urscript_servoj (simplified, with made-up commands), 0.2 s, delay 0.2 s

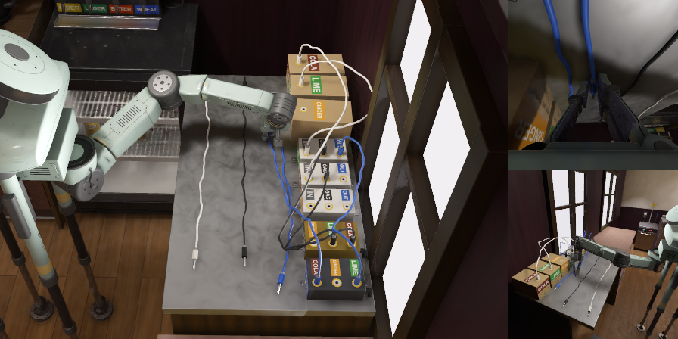R joints -53 108 94 73 96 108 67, 777 277 25, -13 47 -87, -99 -15 7, 15. Torso joints 607. Base. Camera 693 -1164 1433, 2 67 -74, 100 0 3
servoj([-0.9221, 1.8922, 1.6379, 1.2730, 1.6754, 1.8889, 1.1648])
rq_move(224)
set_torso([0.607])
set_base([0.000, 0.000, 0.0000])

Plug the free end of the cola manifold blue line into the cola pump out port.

servoj([-0.9553, 1.9172, 1.5723, 1.2730, 1.6352, 1.8751, 1.1081])
rq_move(255)
set_base([0.000, 0.000, -0.0004])
